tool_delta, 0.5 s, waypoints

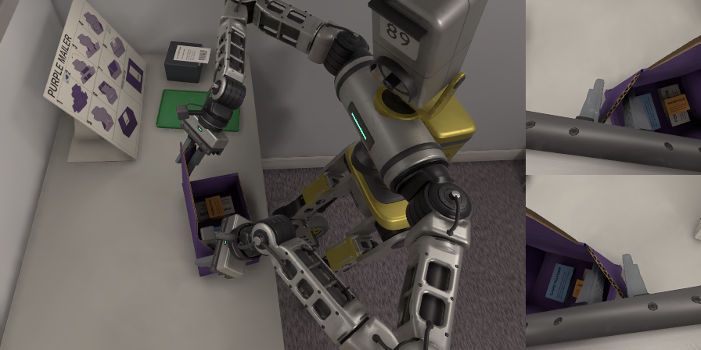R -130 739 503, -49 77 -41, -65 -1 76, 26. L -65 739 273, -63 77 10, 16 0 99, 26. Base. Camera 892, 7 84 54, 100 -8 0

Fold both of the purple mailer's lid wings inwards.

R500500500501499500490 L500501500500500500490 B500500500
